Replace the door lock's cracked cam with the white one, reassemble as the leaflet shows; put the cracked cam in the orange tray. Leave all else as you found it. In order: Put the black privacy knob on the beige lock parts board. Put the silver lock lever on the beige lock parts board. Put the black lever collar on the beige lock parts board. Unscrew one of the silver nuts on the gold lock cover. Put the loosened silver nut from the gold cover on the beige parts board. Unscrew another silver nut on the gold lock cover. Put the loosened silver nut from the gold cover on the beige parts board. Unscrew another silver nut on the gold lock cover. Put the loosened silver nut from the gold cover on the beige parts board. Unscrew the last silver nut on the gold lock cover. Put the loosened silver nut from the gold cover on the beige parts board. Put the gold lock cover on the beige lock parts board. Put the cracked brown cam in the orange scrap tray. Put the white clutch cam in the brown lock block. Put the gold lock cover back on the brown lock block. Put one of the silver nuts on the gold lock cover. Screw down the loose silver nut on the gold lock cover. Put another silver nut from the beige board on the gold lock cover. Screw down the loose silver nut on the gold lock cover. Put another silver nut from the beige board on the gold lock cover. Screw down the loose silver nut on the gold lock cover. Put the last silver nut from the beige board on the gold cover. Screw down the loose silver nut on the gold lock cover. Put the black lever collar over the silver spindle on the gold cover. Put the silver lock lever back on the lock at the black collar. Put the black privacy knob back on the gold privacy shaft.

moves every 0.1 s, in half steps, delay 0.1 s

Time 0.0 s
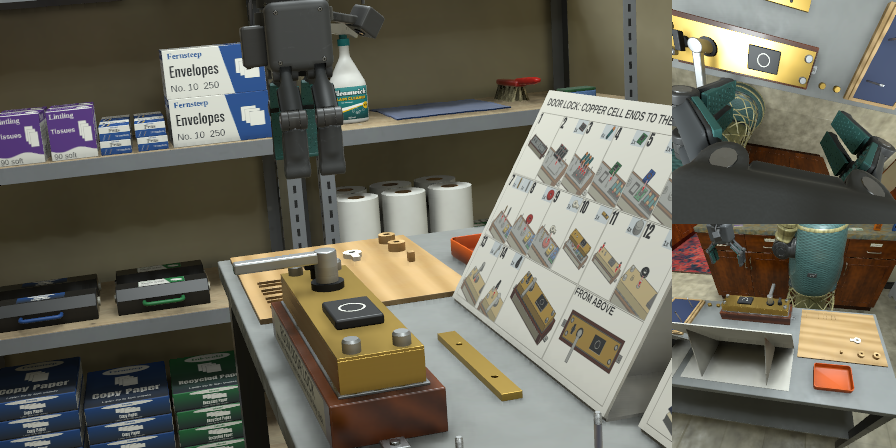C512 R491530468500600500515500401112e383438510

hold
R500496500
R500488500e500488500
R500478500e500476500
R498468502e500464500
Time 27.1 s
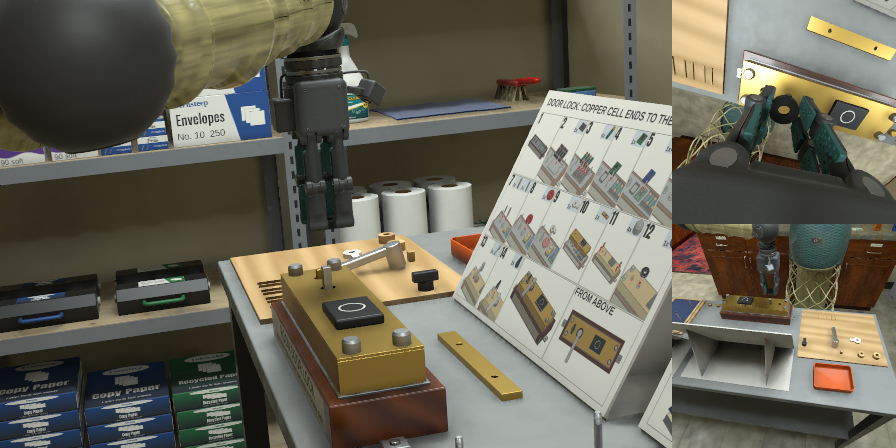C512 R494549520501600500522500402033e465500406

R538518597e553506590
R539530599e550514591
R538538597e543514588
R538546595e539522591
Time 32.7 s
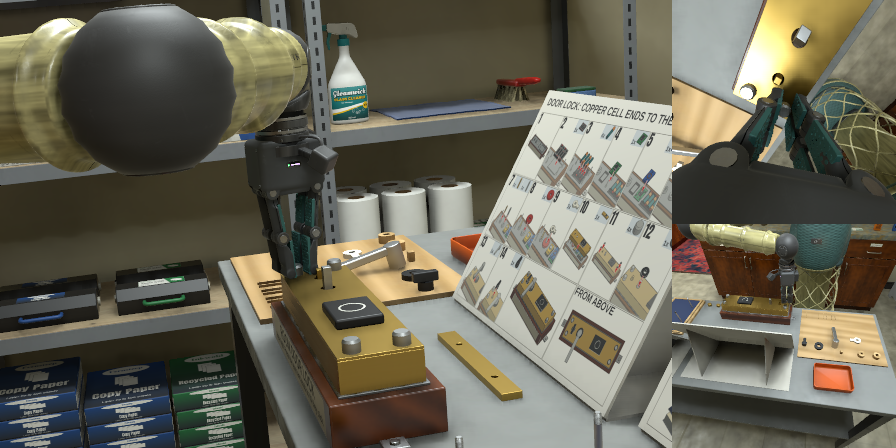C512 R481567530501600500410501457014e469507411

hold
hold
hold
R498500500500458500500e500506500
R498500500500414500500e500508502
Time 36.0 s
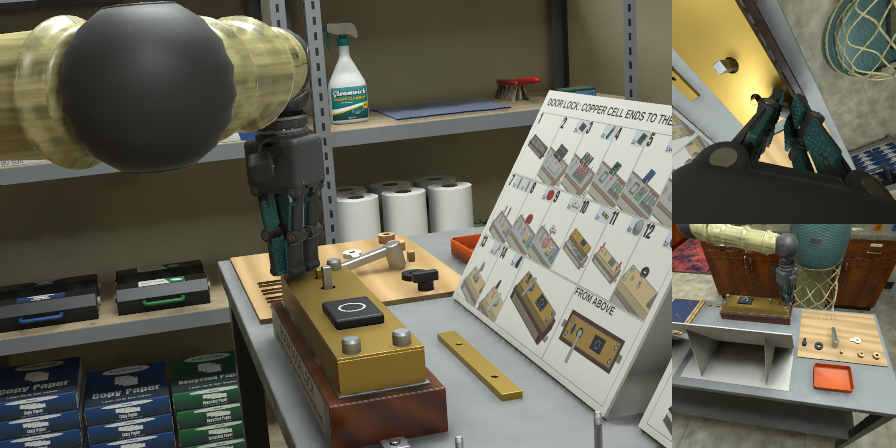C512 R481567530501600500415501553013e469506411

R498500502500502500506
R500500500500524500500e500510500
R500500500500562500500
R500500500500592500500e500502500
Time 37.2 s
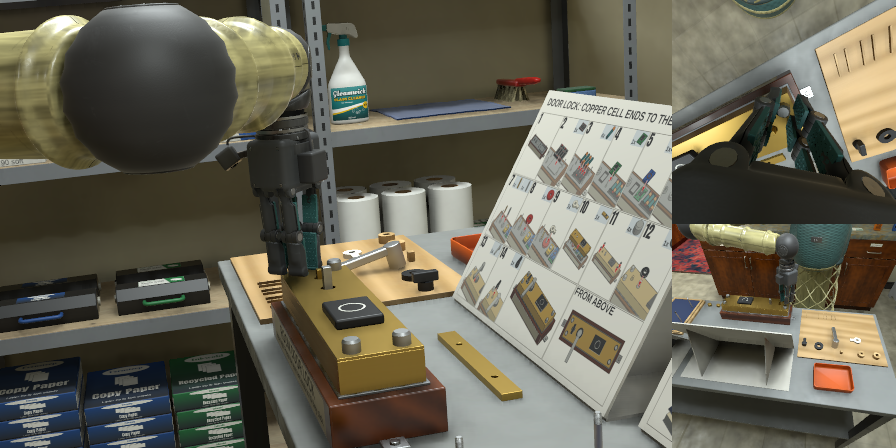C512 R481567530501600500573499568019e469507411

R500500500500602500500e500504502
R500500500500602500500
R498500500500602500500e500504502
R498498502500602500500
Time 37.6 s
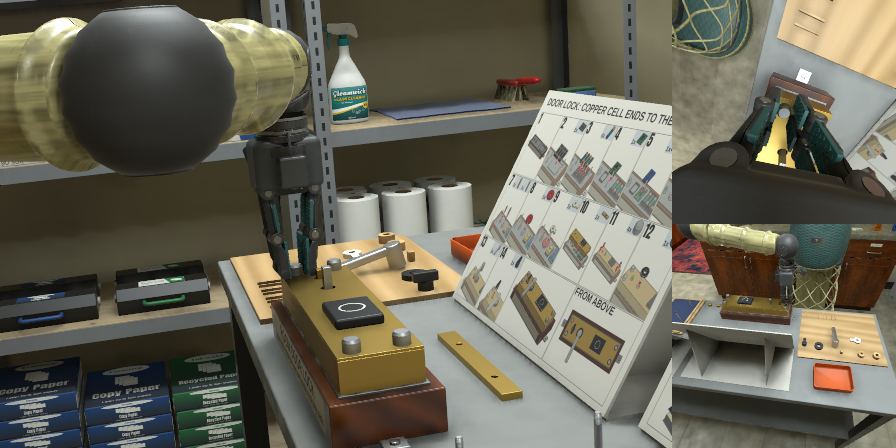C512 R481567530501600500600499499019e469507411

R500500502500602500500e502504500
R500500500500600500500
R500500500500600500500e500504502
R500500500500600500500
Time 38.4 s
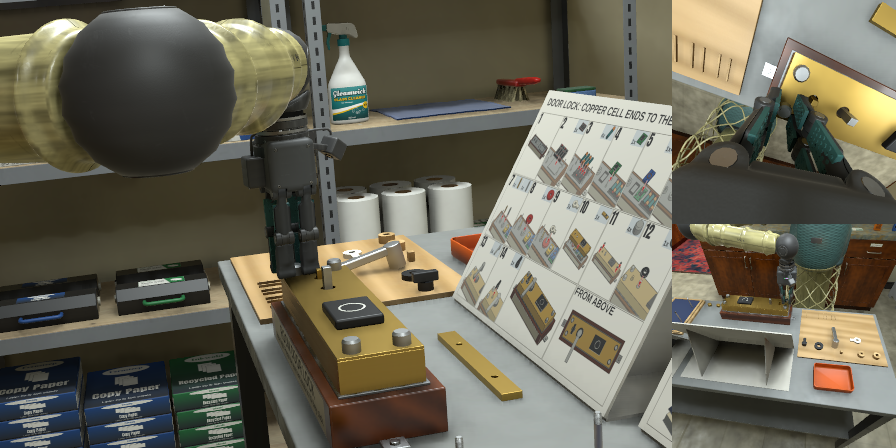C512 R481567530501600500513500401019e469508411

R500500500500602500500e500504502
R500500500500602500500
R500500500500602500500e499502496
R500498502500602500500
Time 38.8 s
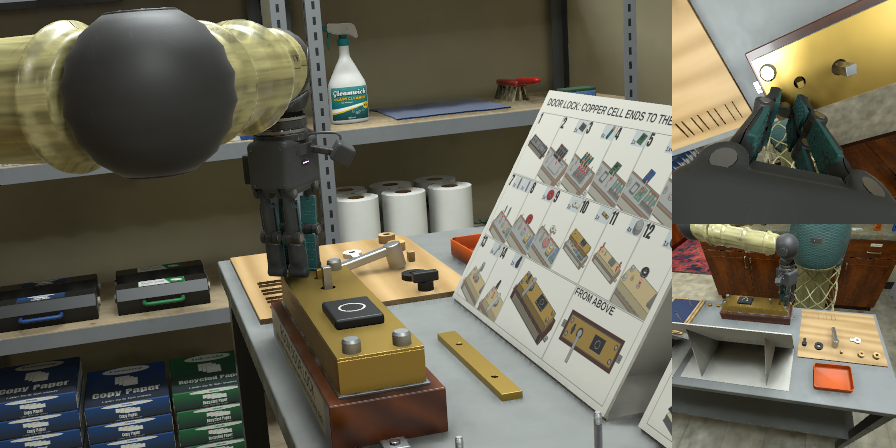C512 R481567530501600500441500419019e469507411

R498500502500598500500e502504498
R500500500500568500500
R500502498500528500481
R500500500
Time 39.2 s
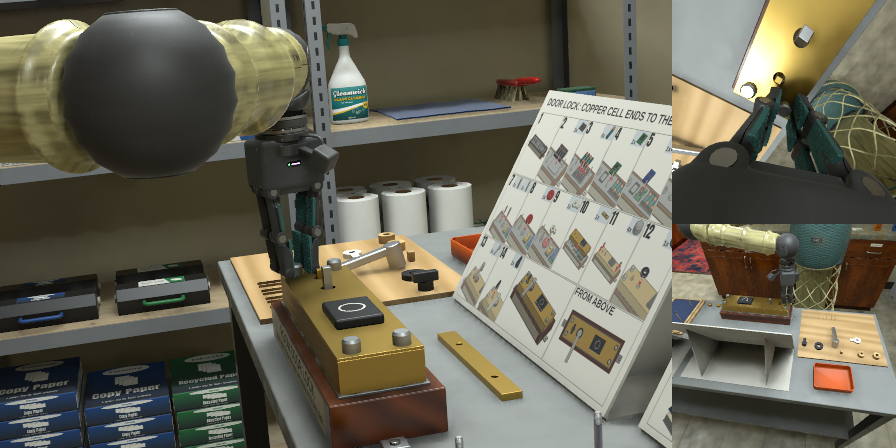C512 R481567530501600500410501457015e469508411

hold
hold
R498498502500496500500
R498498500500466500500e500504498
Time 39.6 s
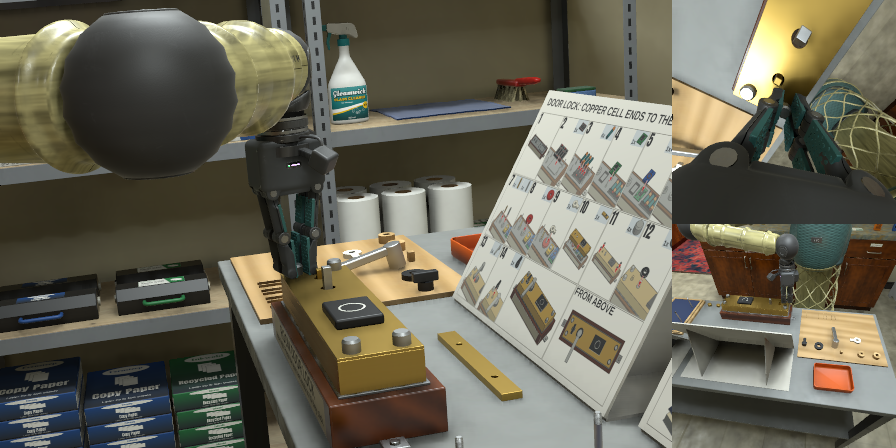C512 R482567530501600500410501456013e469508411

R498498500500426500500
R498498500500402500500e500500498
R498498502500398500500
R498498502500398500500e502502500
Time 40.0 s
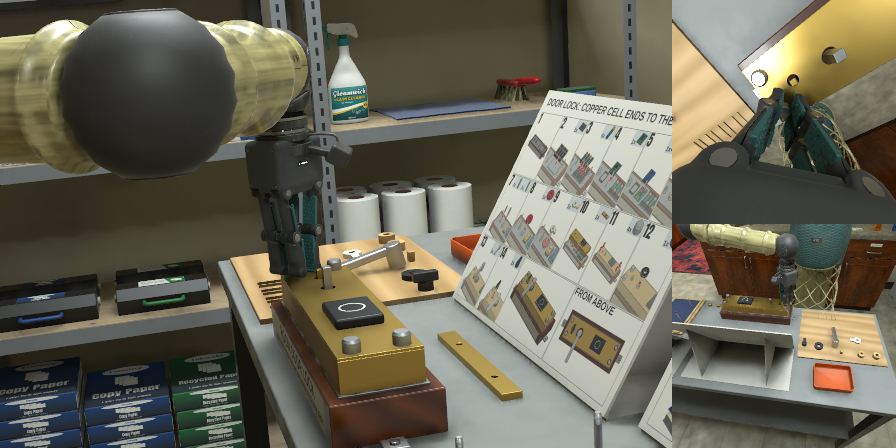C512 R482567530501600500454500411013e469507411

R498498502500398500500
R498498502500398500500e500500500
R498498500500398500500e500504500
R498498500500398500500
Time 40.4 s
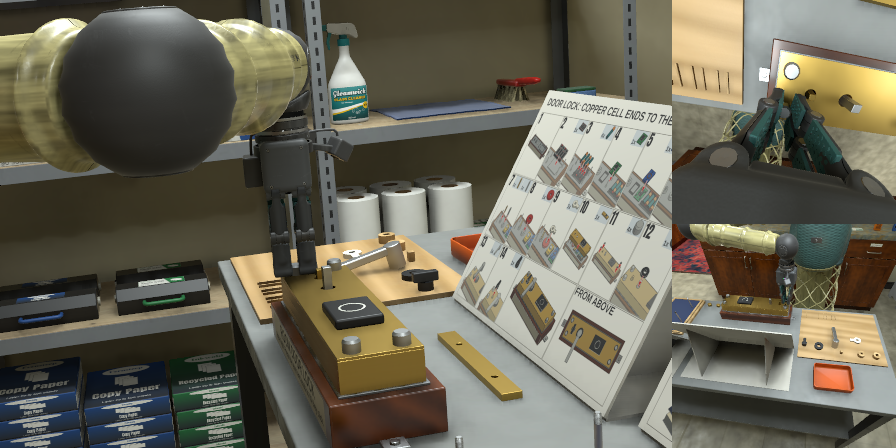C512 R481567530501600500529500404013e468508411

R498498502500398500500e500496498
R498498502500398500500e500502498
R498498502500398500500e502506500
R498498502500398500500
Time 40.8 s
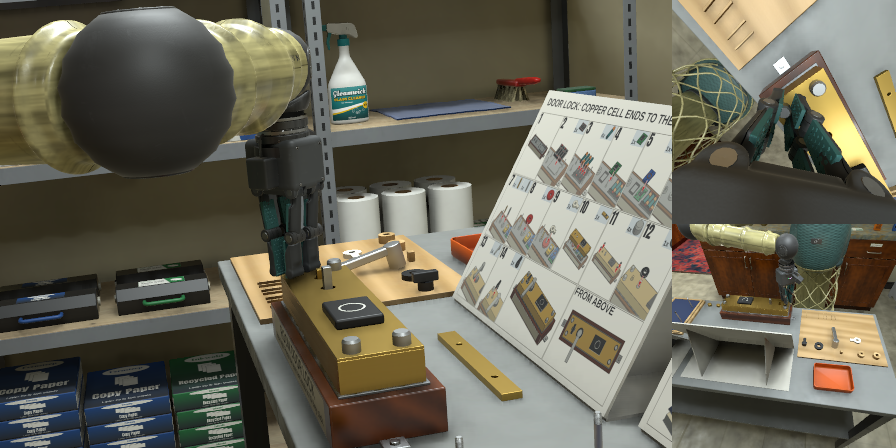C512 R482567530501600500591499460013e469508411

R498498502500398500500e500496498
R498498502500398500500e500502498
R498498502500398500500e502506500
R498498502500398500500
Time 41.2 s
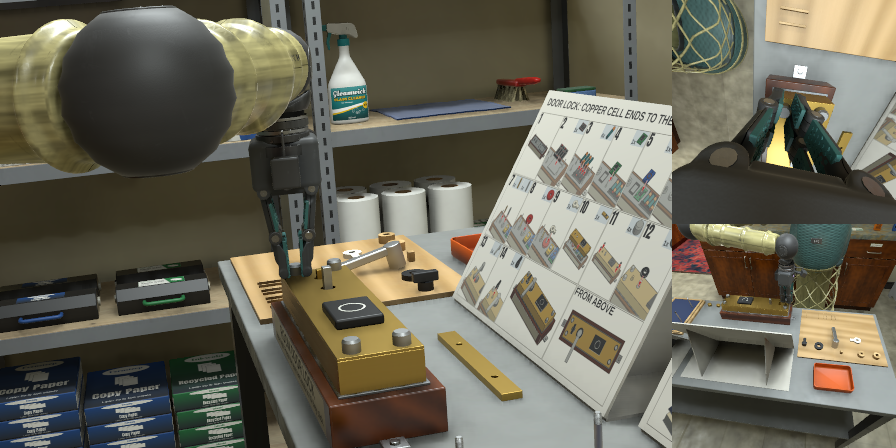C512 R482567530501600500597499525013e469507411

R498498502500398500500e500498498
R498498502500398500500e500502498
R498498502500398500500e502506500
R498498502500398500500
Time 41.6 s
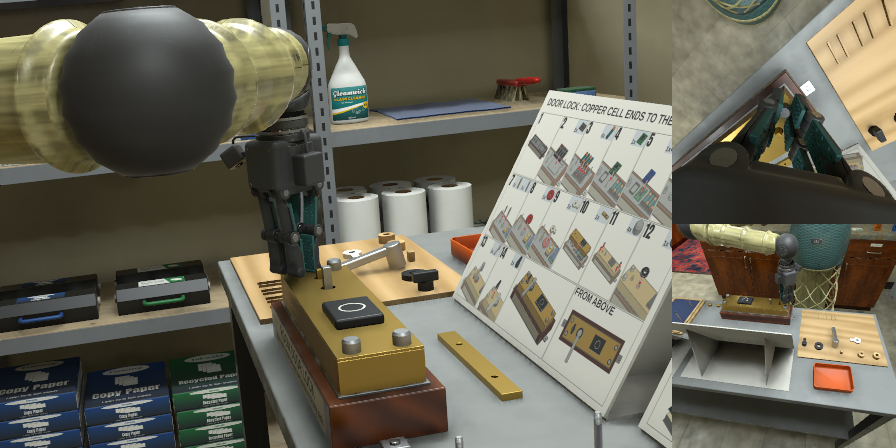C512 R482567530501600500552500585013e469507411

R498498502500398500500e500496498
R498498502500398500500e499504496
R498498500500398500500e500506500
R498498502500398500500
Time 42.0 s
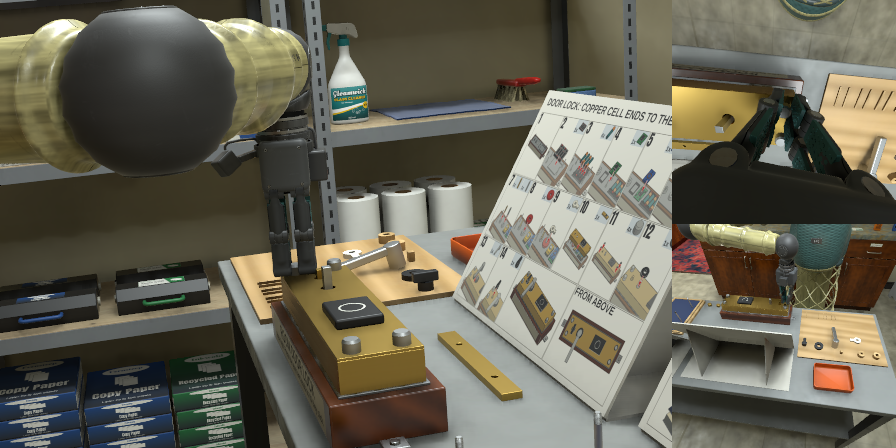C512 R482567530501600500479500598013e469507411

R498498502500398500500e499496496
R498498502500398500500e499504496
R498498500500412500500
R498498502500448500500
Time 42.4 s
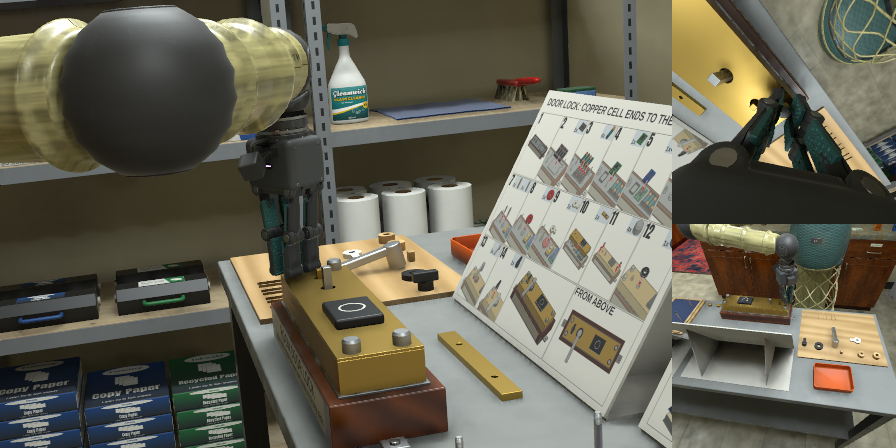C512 R482567530501600500416501555013e469507411

hold
hold
R498500502500504500515
R498500502500512500506e499506496
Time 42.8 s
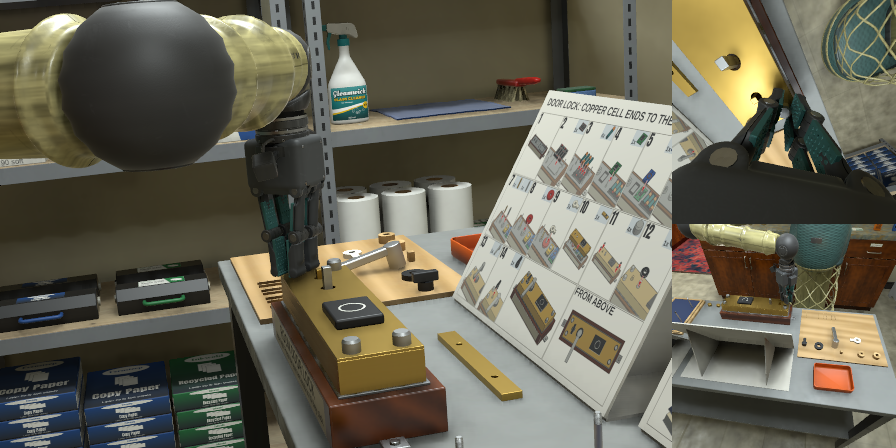C512 R481567530501600500416501554017e469506411

R498500502500546500500e502510500
R500498500500582500500
R500498500500598500500e500500500
R498502500500602500500
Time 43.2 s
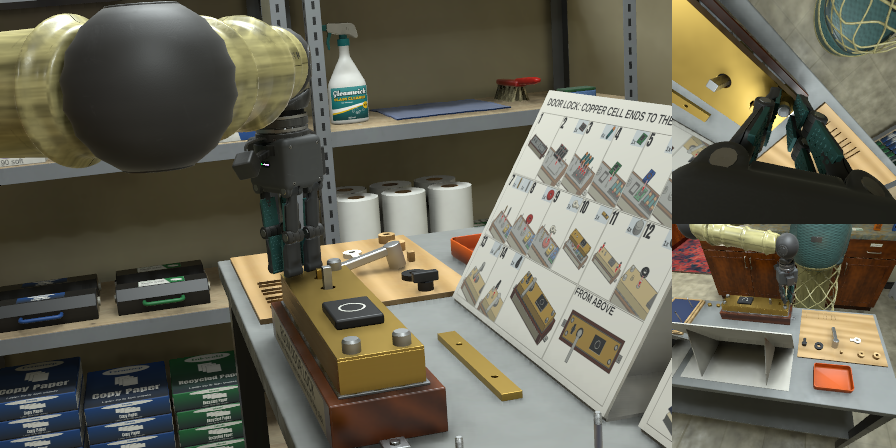C512 R481567530501600500452500588019e469507411

R500500500500602500500e500504502
R500498500500602500500
R498500500500602500500e500504502
R500498502500602500500
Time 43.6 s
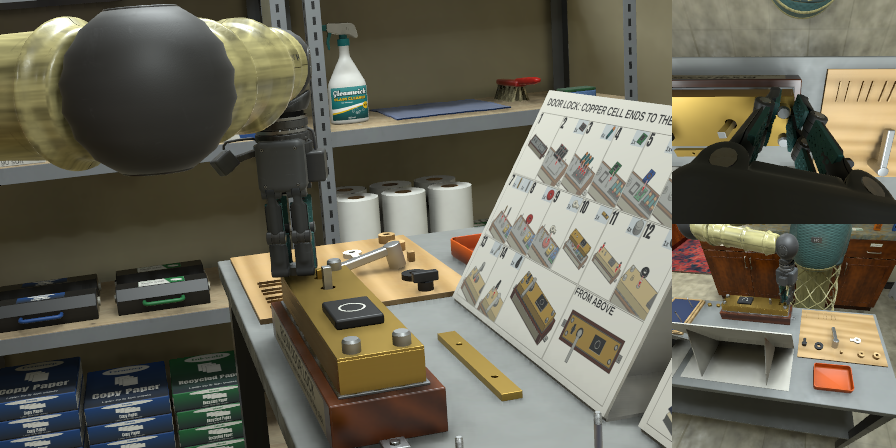C512 R481567530501600500535500594019e469507411

R500500502500602500500e502504500
R500500500500602500500
R498500500500602500500e500504502
R500498500500600500500
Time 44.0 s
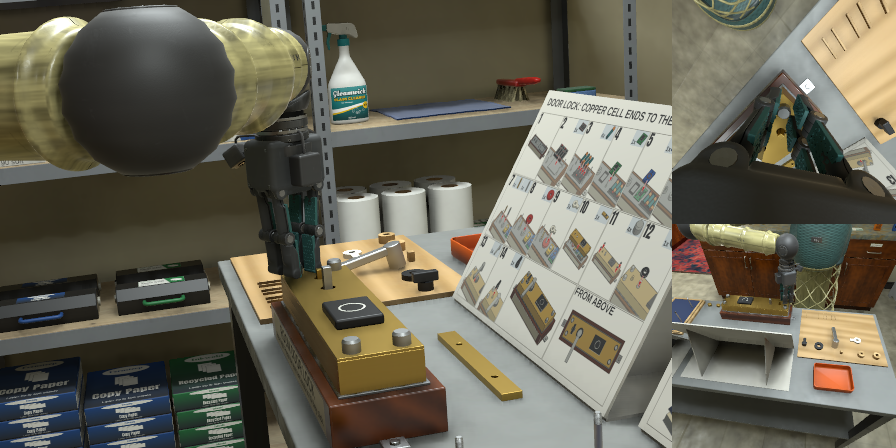C512 R481567530501600500590499543019e469507411

R500500500500600500500e500502502
R500498502500602500500
R498500502500602500500e502504502
R500500500500600500500
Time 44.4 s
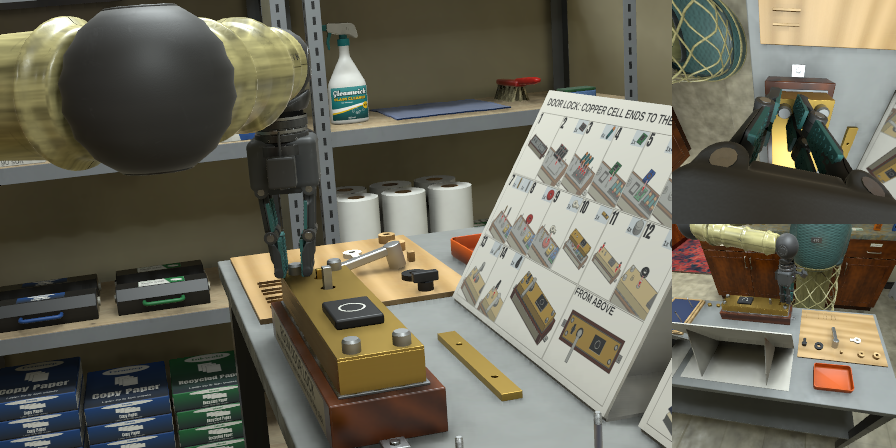C512 R481567531501600500595499469019e469507411

R500500500500602500500e500504500
R500500500500602500500
R498500500500600502500e500504502
R500498502500602500500
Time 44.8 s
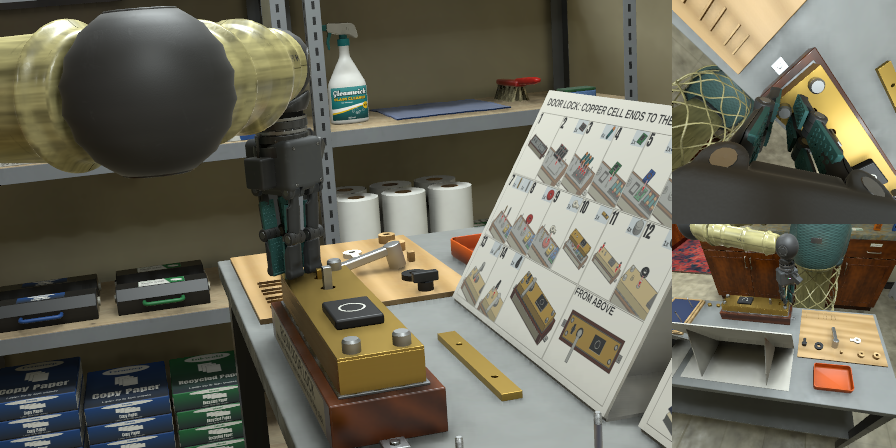C512 R481567530501600500556500417019e469507411

R500500502500602500500e502504500
R500500500500602500500
R500500500500602500500e500502500
R498498500500600500500e500506502
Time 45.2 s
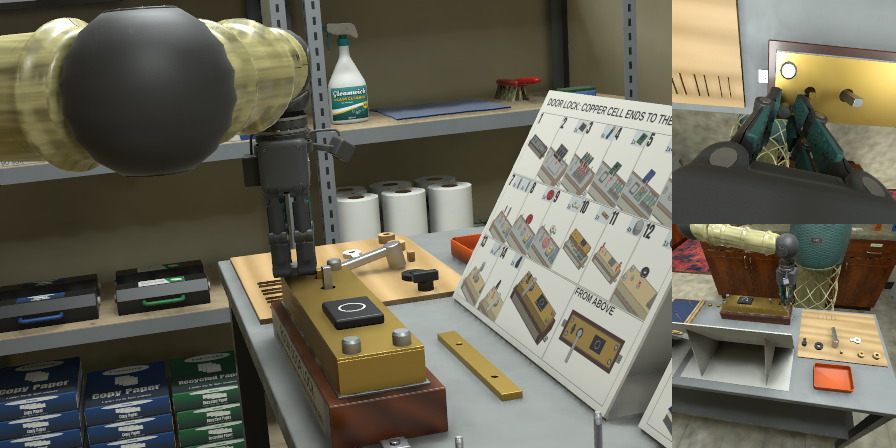C512 R482567530501600500483500402019e469507411

R498500500500600500500
R500500500500602500500e500500502
R500500502500602500500
R500500502500582500500e502504500
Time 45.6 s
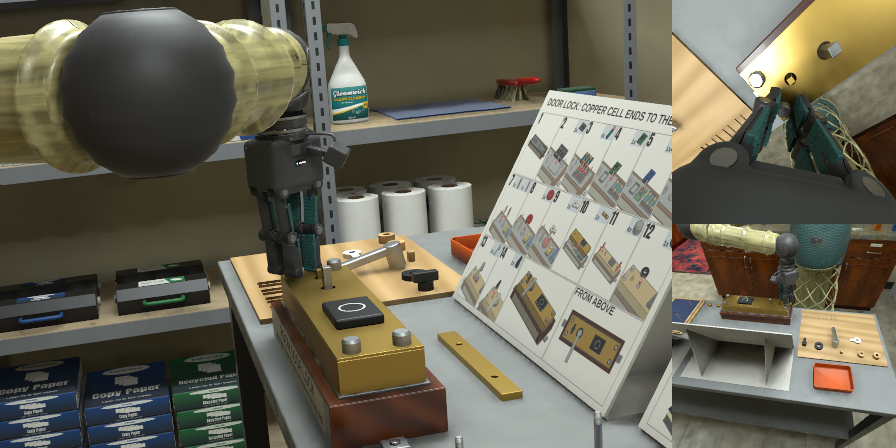C512 R481567531501600500415501447019e469507411

R500498500500542500500
R500500500500512500481
R500500500
hold
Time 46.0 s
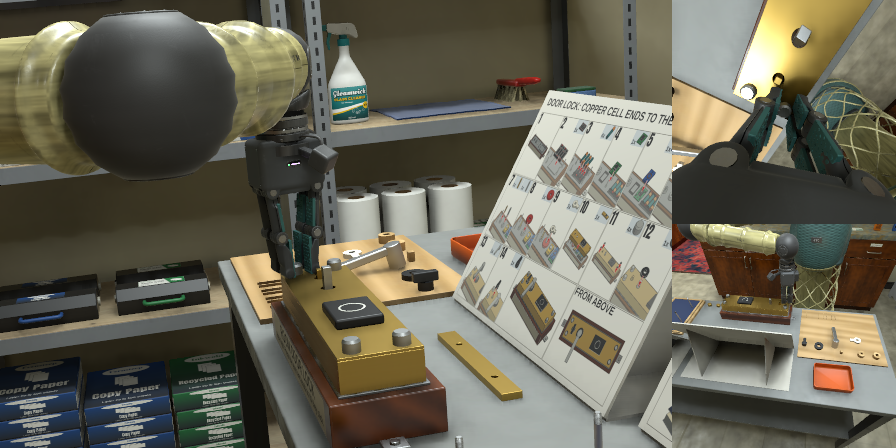C512 R481567530501600500410501457014e469508411

hold
R500500500500480500500
R500500500500440500500e500500500
R500500500500410500500
